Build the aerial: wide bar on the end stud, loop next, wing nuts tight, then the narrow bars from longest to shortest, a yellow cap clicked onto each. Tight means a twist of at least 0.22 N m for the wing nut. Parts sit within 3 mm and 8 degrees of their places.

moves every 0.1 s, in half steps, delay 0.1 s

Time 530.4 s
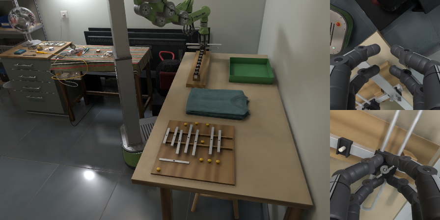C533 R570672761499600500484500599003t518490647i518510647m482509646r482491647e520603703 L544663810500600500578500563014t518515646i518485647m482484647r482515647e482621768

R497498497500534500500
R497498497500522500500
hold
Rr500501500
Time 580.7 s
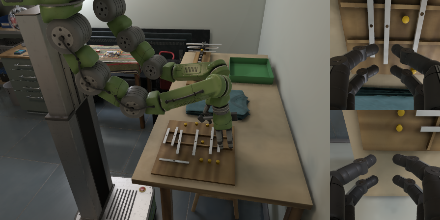C533 R553662443519598497518500598023t518480646i518519646m482520646r482481647e466618454 L551673498499600500402499521018t519517647i518483647m482483647r482517647e483618532

L491596507
L494570504
L497544503
L499520502
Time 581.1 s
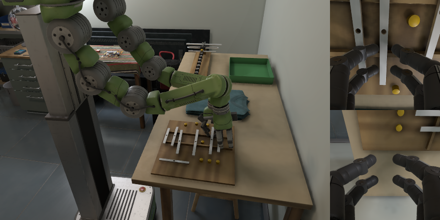C533 R553662443519598497518500598023t518480646i518519646m482520646r482481647e466618454 L550694499499600500402499521018t519517647i518483647m482483647r482517647e481620533

hold
L497498501
hold
Lt500496500i500504500m500504500r500496500
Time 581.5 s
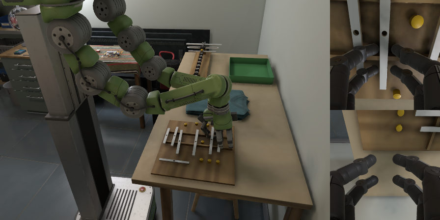C533 R553662443519598497518500598023t518480646i518519646m482520646r482481647e466618454 L550696499500600500402500521018t519517647i518483647m482483647r482517647e481620533

Lt500494500i500506500m500506500r500494500
R497496501 Li500506500
R497494501 Lt500494500i500507500m500506500r500494500
Lt500497499i500505498m500504498r500496498
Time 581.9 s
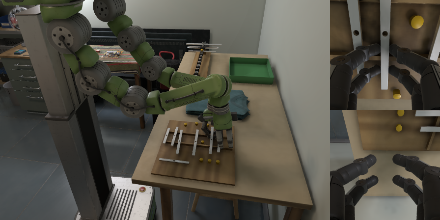C533 R553662443519598497518500598023t518480646i518519646m482520646r482481647e466618454 L550696499500600500402500521010t519512647i518487648m482487647r482513647e481620533

R497496501 Lt500492496i500512494m500512495r500488495
R497496501 Lt500487493i500520490m500519491r500481491
R499496502 Lt500485493i500522489m500520490r500479490
R497496501 L497494501i500521490
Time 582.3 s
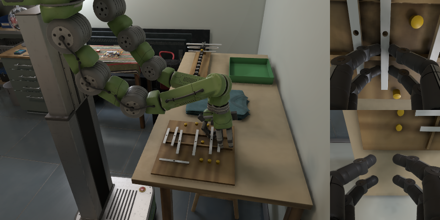C533 R553661443519598497518500598023t518480646i518519646m482520646r482481647e466618454 L550696499500600500402500521007t519511647i518488647m482488647r482511647e481620533

R497496501 L497472501
L497442501500504500500
L499408502500518500500
R497502503 L497392501500534500500
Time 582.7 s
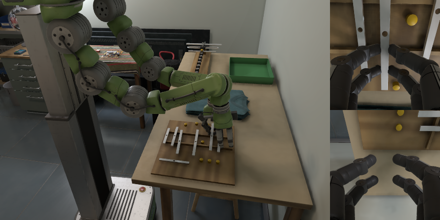C533 R553661443519598497518500598023t518480646i518519646m482520646r482481647e466618454 L549688499500600500403500523006t519510646i518488647m482489646r482511647e480621534

R499524513 L497408501500558500500
R499550523500498500500 L498438499501578503500
R501580535 L500462500501588503500
R501596544500498500500 L500470500502590501500
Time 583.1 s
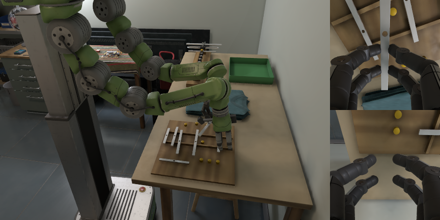C533 R553668446519598497517500599023t518480646i518519646m482520646r482481647e466619455 L549672499501600500422501563006t519510646i518488647m482489646r482511647e480620534

R500588541 L499476502502590501500
R498562530499498497500 L497476501500588500500
R498530516 L497478503500588500500
L497478503502588501500
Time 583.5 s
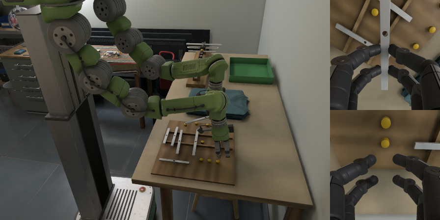C533 R554685453518598497516500599023t518480646i518519646m482520646r482481647e465622458 L550667499501600500475501597006t519510646i518488647m482489646r482511647e481619533

R497498501 L497478501502588501500
L498480499500582500500
L497484501500566500500
L497488501500546500500
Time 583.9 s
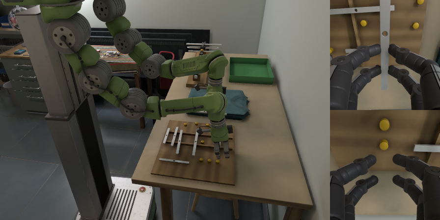C533 R554685453519598497516500599023t518480646i518519646m482520646r482481647e464623458 L550663499501600500534500594006t519510646i518488647m482489646r482511647e481617533

L497492501501524503500
hold
L497496501500502500500
L497498501
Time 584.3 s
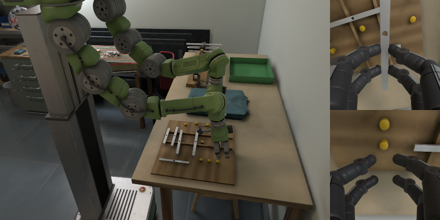C533 R554685453519598497516500599023t518480646i518519646m482520646r482481647e464623458 L550662499499600500548500588006t519510646i518488647m482489646r482511647e482616533

hold
R497502501
R497526501
R496552498
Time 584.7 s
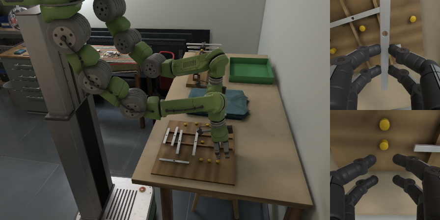C533 R554686453519598497516500599023t518480646i518519646m482520646r482481647e464623458 L550662499500600500549500587006t519510646i518488647m482489646r482511647e482616533

R496556498
R498542499500500500500
R497522501
hold
